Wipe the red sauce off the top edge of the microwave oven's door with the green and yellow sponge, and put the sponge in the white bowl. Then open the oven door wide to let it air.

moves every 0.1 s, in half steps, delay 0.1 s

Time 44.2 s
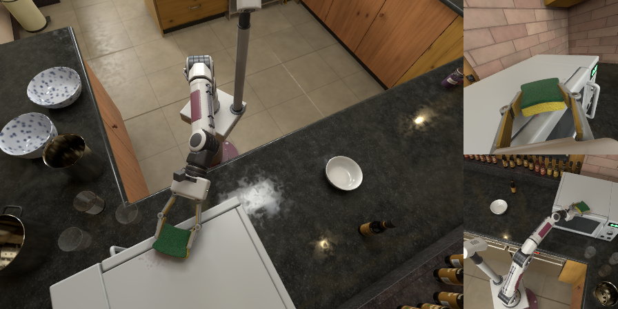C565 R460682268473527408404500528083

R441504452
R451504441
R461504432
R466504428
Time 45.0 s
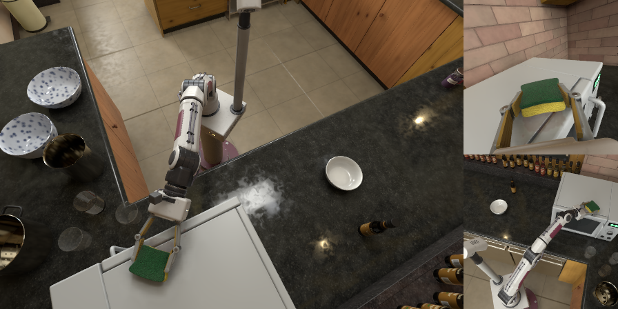C565 R448682253473527408404500529083

R508504552
R517504564
R532504564
R544504556
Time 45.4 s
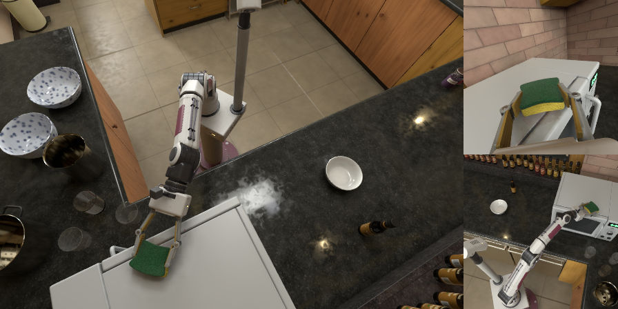C565 R450682260472526408404500529082

R558504546
R567506540
R572504534
R574504534
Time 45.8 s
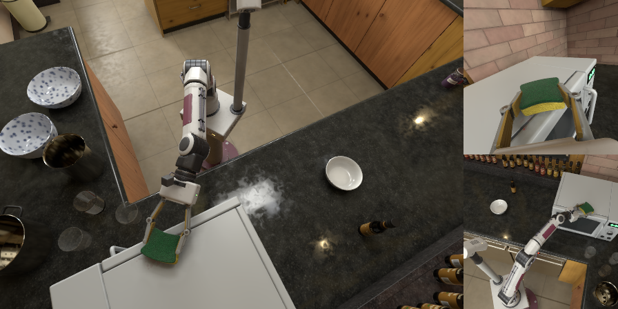C565 R457682267472526408404500529082

R571494530
R566484528
R561466527
R560452529
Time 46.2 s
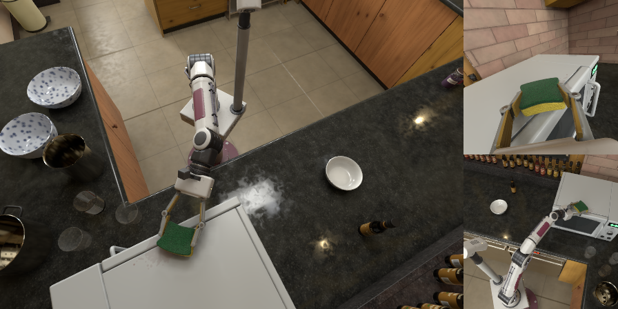C565 R467681271472527408404500529082

R575444538
R594444547502500499500
R613446556
R620450559
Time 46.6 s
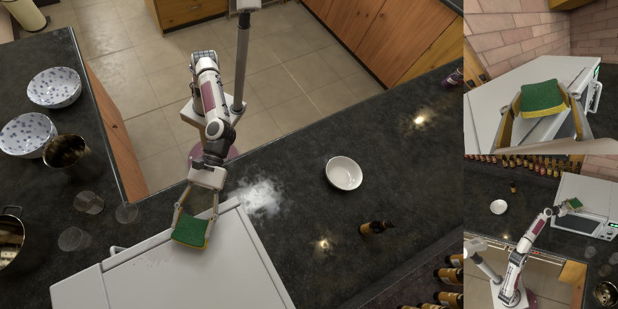C565 R478673276472527408404500529082

R605458552
R584468541
R553482527
R529490515
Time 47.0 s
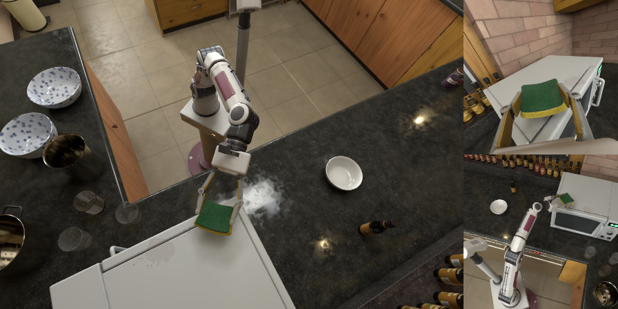C565 R494667284472528408404500529082

hold
hold
hold
hold
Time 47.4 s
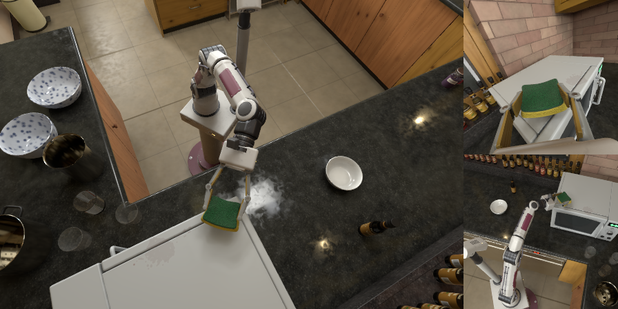C565 R496666285472528408404500529082

R512500505500496500500
R530502512502492499500
R561504527502486499500
R592508541504480499500
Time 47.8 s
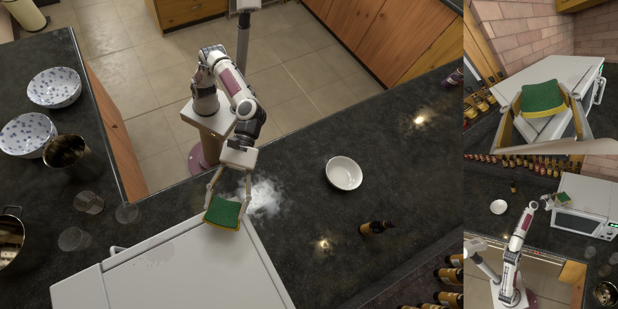C565 R498667286474528407404500527082

R625514555506474498500
R648524563508470498500
R662538570508466500500
R665548571508466500500
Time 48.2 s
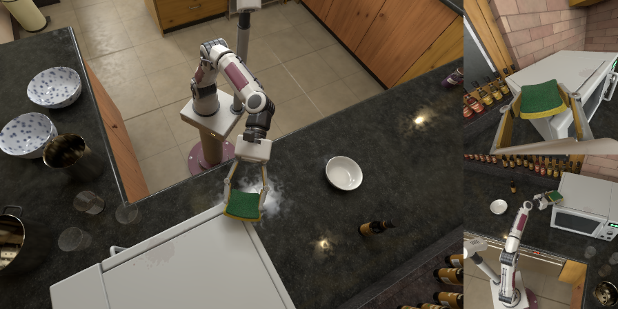C565 R516669293486530406401500515082

R665562571510464499500
R663570572510466499500
R658580571510466499500
R656586569511466501500
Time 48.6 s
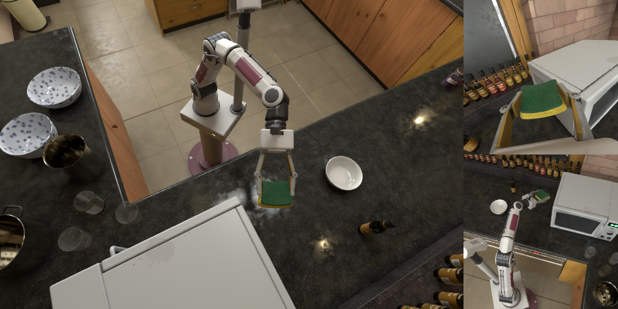C565 R540677304502534406400500497082

R653592568511468501500
R651594568511468501500
R652596570511470501500
R650594571511470501500
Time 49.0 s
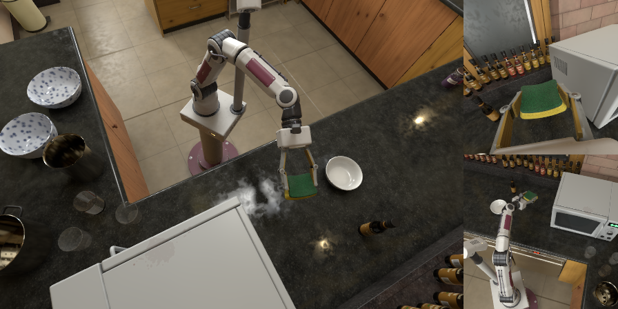C565 R563691313517539409402500482082

R651592573511470503500
R651592573511470503500
R651592573511470503500
R651592575511472503500
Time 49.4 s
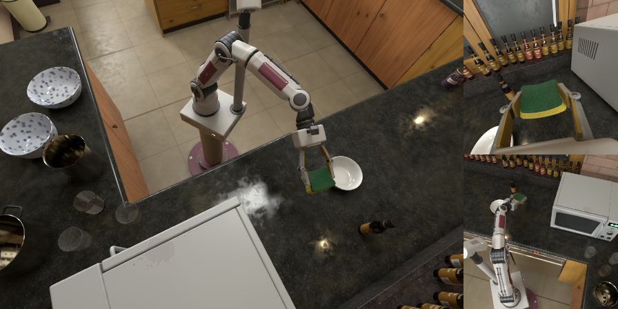C565 R585704324529544415406500467082

R651592575511472503500
R649592575509472504500
R645594574509474504500
R640596572509474504500
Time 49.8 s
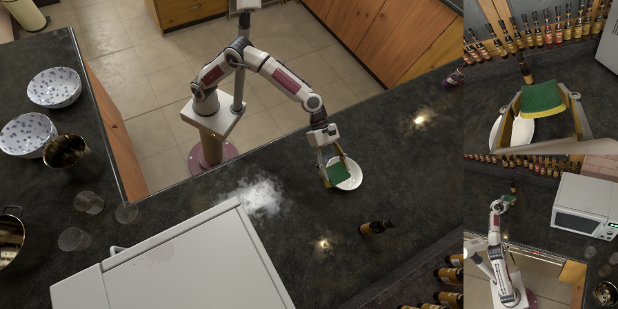C565 R608718334539549422411500455082

R628596565507476504500
R611592557507480504500
R587582545505484503500
R563568533505488503500
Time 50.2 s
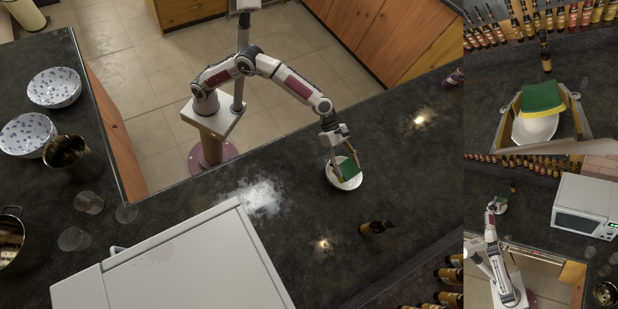C565 R626732344547553429417500445082

R539550520
R522534513
R510520506
R505512503500498500500
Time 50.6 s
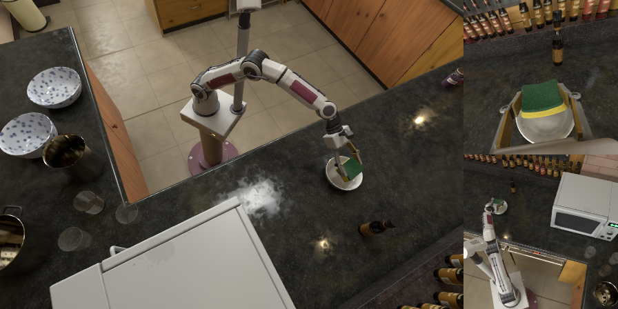C565 R633739347549555432419500441082

hold
hold
hold
hold
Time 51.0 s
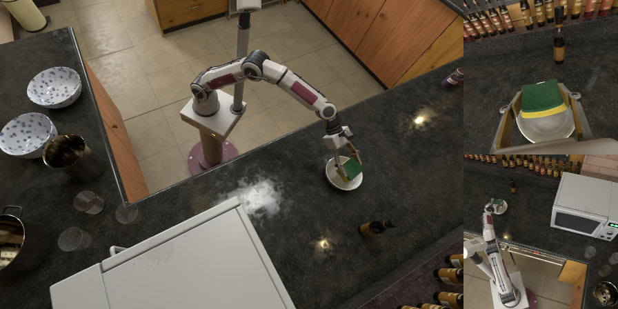C565 R633741347549555432419500441082

R500510500
R498522501
R498546501
R499564502
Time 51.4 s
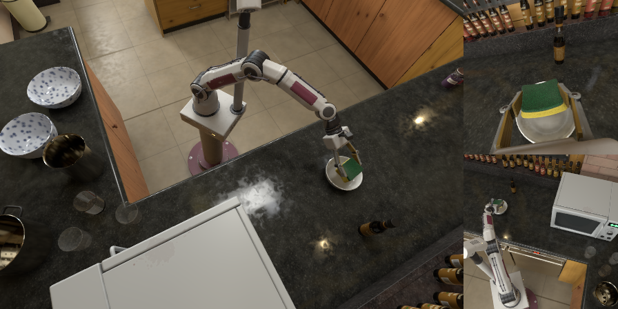C565 R633742347549555432419500441082

R499574502
R499572502
R499558502
R498540501500500500529
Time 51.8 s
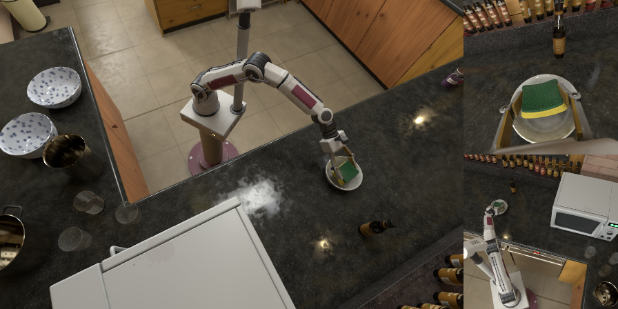C565 R633752348549555432419500441082

R500522500
R500510500
hold
hold
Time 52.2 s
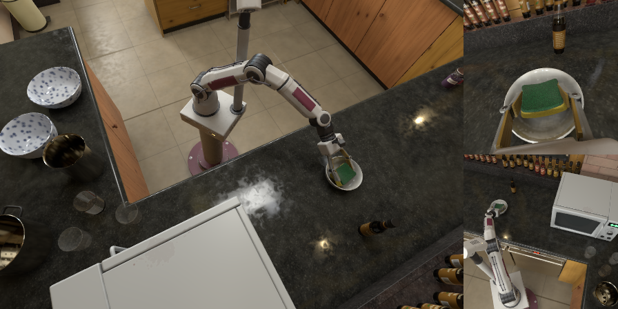C565 R633756348550554432419500441098

hold
hold
hold
R499494502
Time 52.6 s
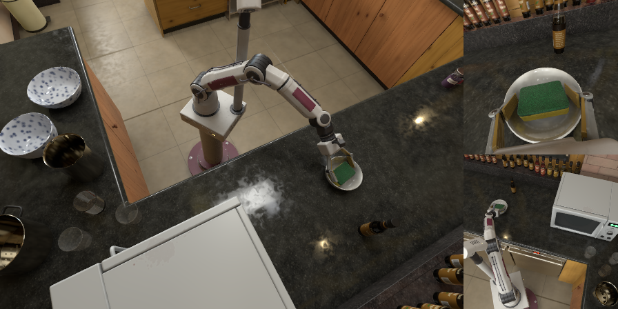C565 R633756348549555432419500441111

R497484503500500500504
R492464508
R482446511500502500500
R460430513500506500500
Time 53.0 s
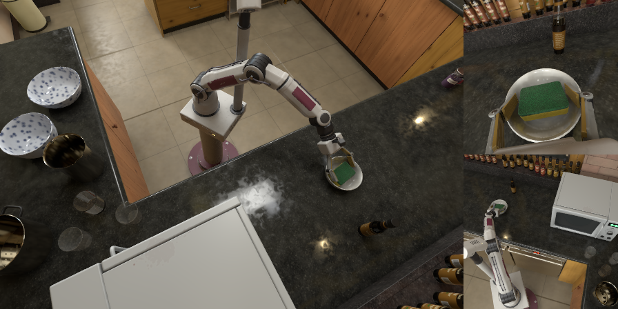C565 R632754348549555432419500441116

R430424511500512500500
R391432503502520499500
R357444491502526501500
R330462478502532501500
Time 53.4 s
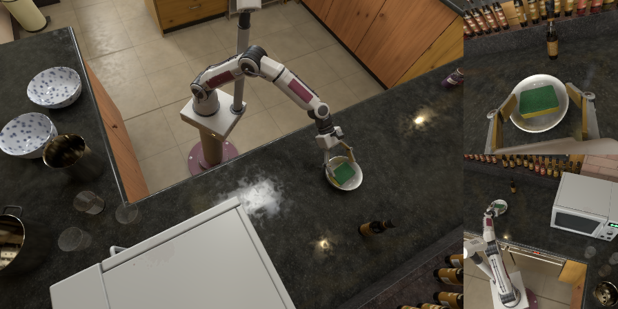C565 R622743350546554430416500446115

R313476468501536502500
R305488460501540502500
R302494457501542502500
R301498455502542501500
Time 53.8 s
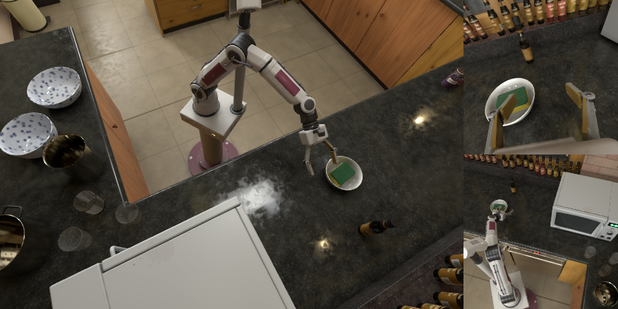C565 R595739346533555423408500461115

R301500453502542501500
R299500453502542501500
R301502453501542502500
R299502453501542502500
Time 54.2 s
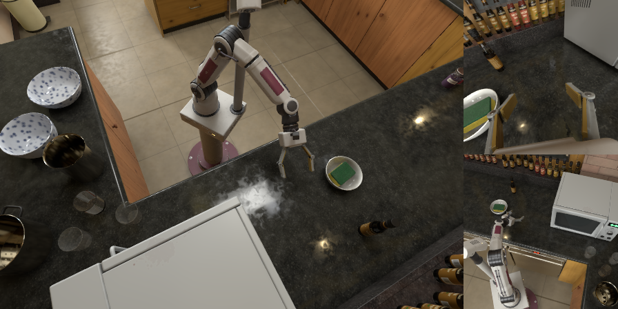C565 R566739339517556419402501481115

R299502455501540502500
R300500457501540502500
R300502459501540502500
R301500461498540501500
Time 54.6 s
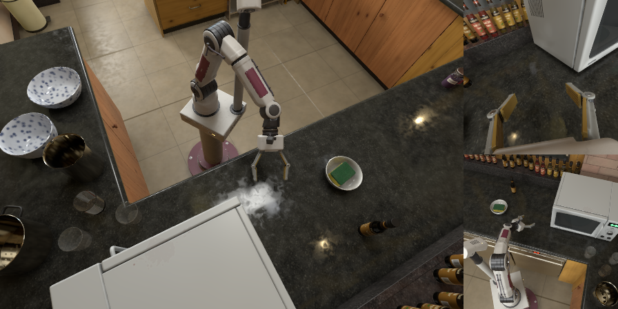C565 R537739333500556417400500500115

R299500462498538501500
R300500466498538501500
R298500468499538502500
R298498468499538502500
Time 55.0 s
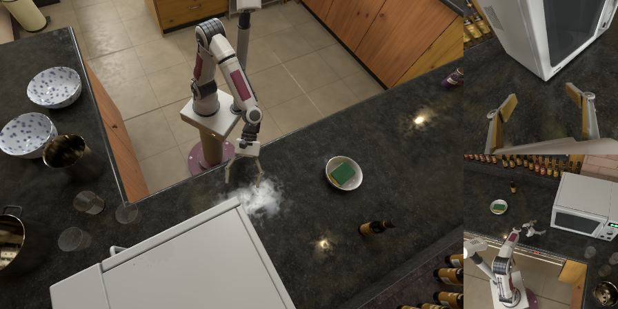C565 R507739327484555418402501519115

R299500470501538502500
R299498470501540502500
R299498470500540500500
R299498470498540501500
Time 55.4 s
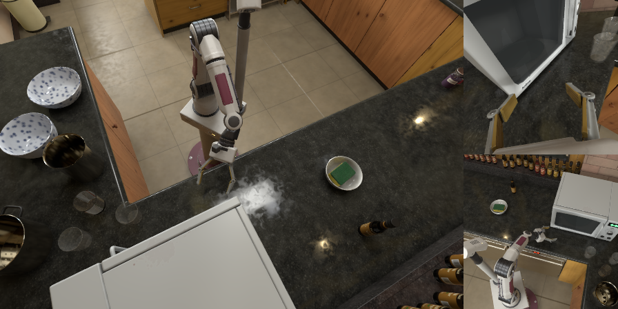C565 R478739323469555423407500537115

R299500470499538502500
R299504470499538502500
R300506467499536502500
R306510464499534502500
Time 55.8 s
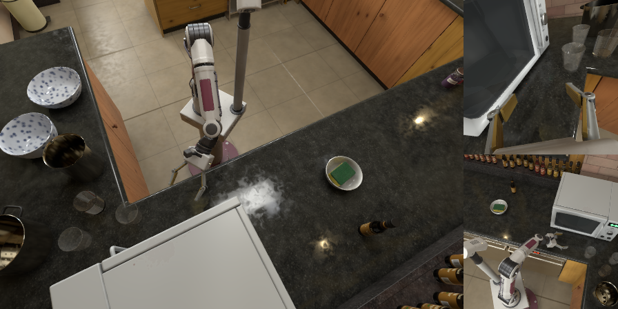C565 R448739319455555430416500554115

R317514461499532502500
R340518461501528502500
R367520462500522500500
R406518468
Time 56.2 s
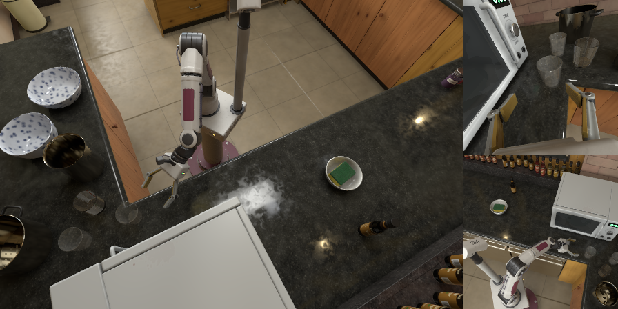C565 R422741314444555438426500567115

R439516475498508501500
hold
hold
R495502497
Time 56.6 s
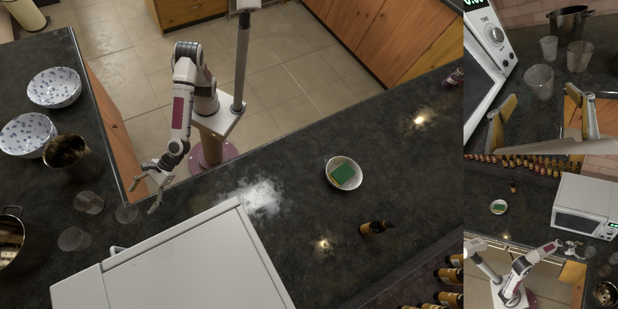C565 R412743310441555440429500570115

hold
hold
hold
R494506493500500500497
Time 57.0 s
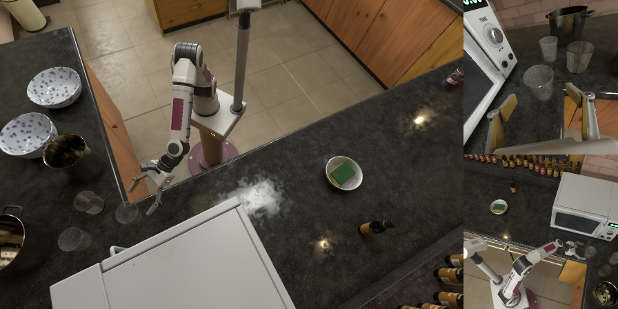C565 R412743310441554440429500570115

R488512487500500500496
R474524472
R462534461
R454544452
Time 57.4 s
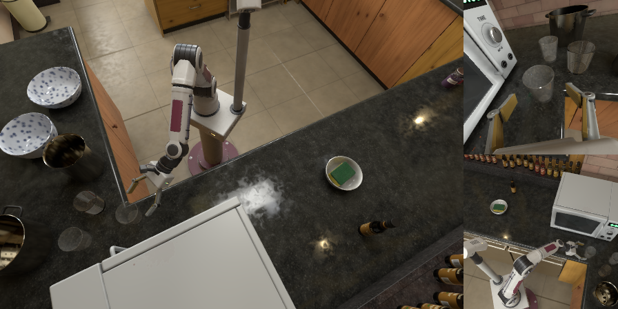C565 R410745308441554440429500571114

R451546449500500500497
R454544452
R460538459
R471528469
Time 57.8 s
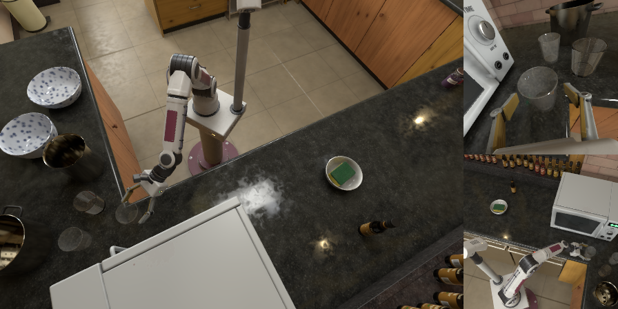C565 R403752300441555441429500571108

R478518479
R488510487
hold
hold
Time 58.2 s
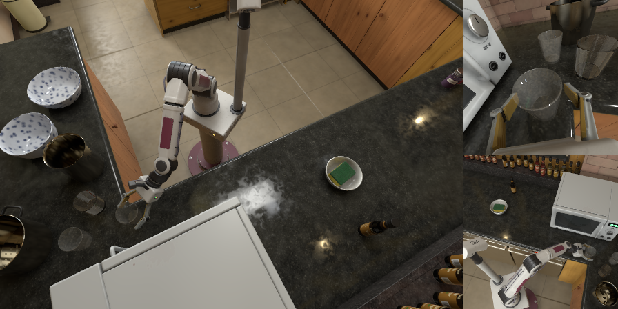C565 R399755297441555441429500571108

R500500500500500500470
hold
hold
hold
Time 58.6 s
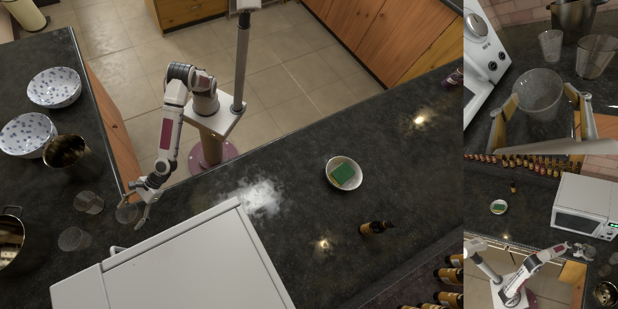C565 R399755297441555441429500571105

hold
hold
hold
hold
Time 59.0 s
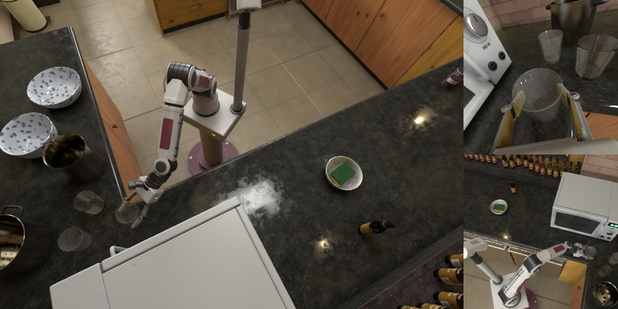C565 R399755297441555441429500571079

R500492500
R500488500
R500486500
hold
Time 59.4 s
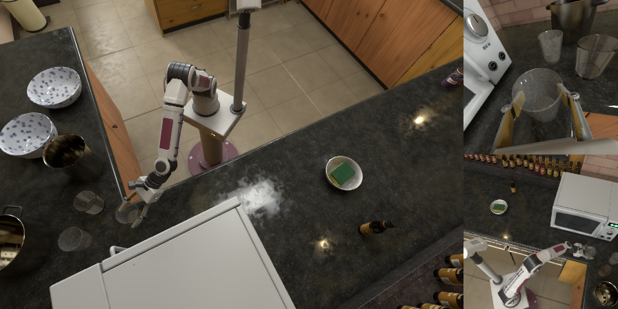C565 R399754297441555441429500571079

hold
hold
hold
R494500500
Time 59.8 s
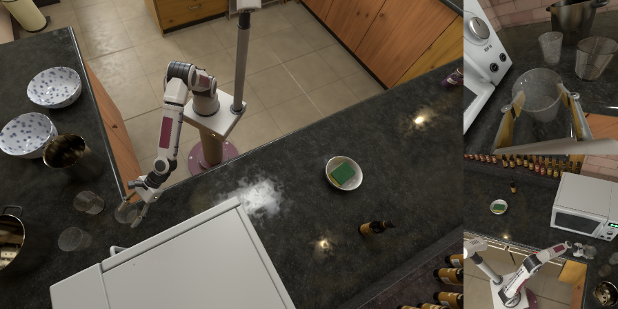C565 R399753297441555441429500571079

R485500498
R470500498
R458500499
R450500499
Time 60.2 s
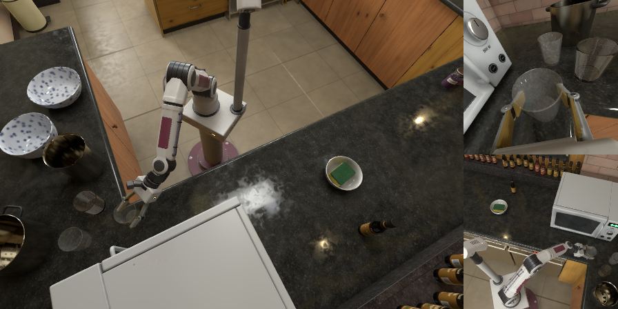C565 R397753297441555441429500571079

R446498500
R454502498
R463504500
R477508500
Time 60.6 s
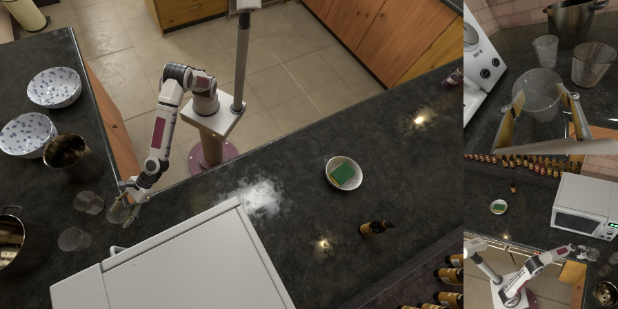C565 R390753297441555441429500571079

R488508501
R494508500
R498506501501500502529
hold
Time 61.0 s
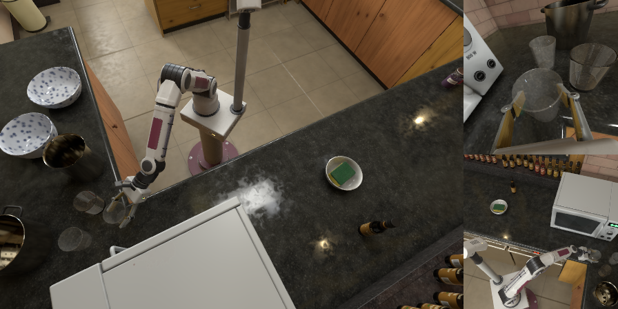C565 R387754297441555441429500571079

hold
hold
hold
hold
